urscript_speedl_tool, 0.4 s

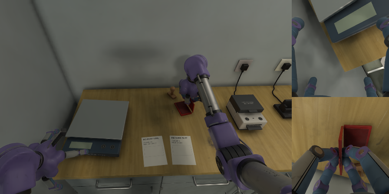R 250 649 646, 12 98 18, -86 2 51, 4, tips 0 -12 178, 12 0 178, 0 12 179, -11 0 178. L -362 639 299, -12 88 47, 97 0 24, 195, tips 0 110 179, 110 0 179, 0 -110 179, -110 0 179. Camera 713, 0 70 72, 100 0 0

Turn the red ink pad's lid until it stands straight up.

speedl(in_tool([-0.001, -0.004, 0.003, -0.08, 0.09, -0.01]), a=5) # right
rq_move(255) # right
set_thumb([0.000, 0.000, 0.000]) # right
set_index([0.000, 0.000, 0.000]) # right
set_middle([0.000, 0.000, 0.000]) # right
set_ring([0.000, 0.000, 0.000]) # right
speedl(in_tool([0.000, 0.000, 0.000, 0.00, 0.00, 0.00]), a=5) # left
rq_move(0) # left
set_thumb([0.000, 0.000, 0.000]) # left
set_index([0.000, 0.000, 0.000]) # left
set_middle([0.000, 0.000, 0.000]) # left
set_ring([0.000, 0.000, 0.000]) # left
